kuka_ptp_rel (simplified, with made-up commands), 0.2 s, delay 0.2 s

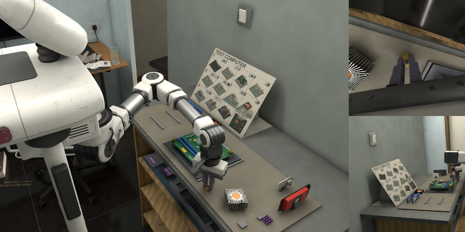R joints -38 96 91 130 85 86 58, 569 -168 26, 0 0 -100, -51 86 0, 11. Torso joints 595. Base. Camera 84 -765 827, 42 72 -55, 86 -50 0

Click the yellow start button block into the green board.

PTP_REL {A1 -1.37, A2 1.50, A3 -2.99, A4 0.24, A5 -3.02, A6 1.30, A7 -0.54}
GRIP(0.0)
